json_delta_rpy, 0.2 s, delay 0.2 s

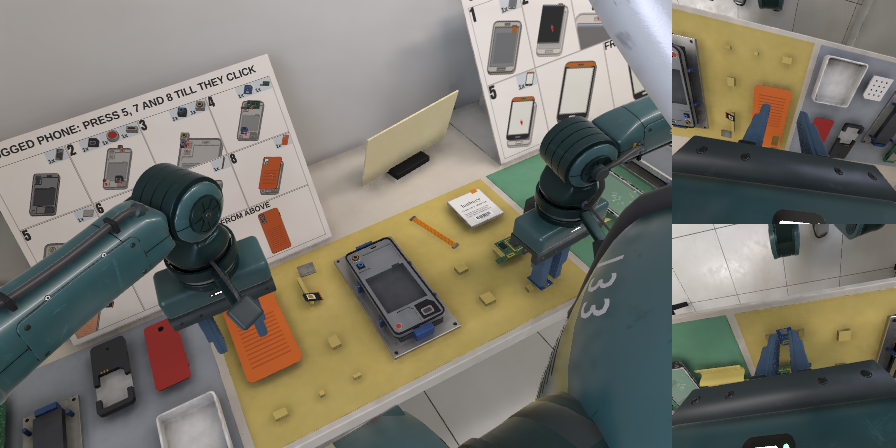R 326 -183 847, 0 0 -100, 0 100 0, 15. L 410 223 932, 0 0 -100, 9 100 0, 39. Base. Camera 39 223 1422, 66 -26 -70, -47 -87 -13

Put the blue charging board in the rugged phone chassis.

{"right": {"position": {"x": 0.1, "y": -0.2, "z": -0.5}}}
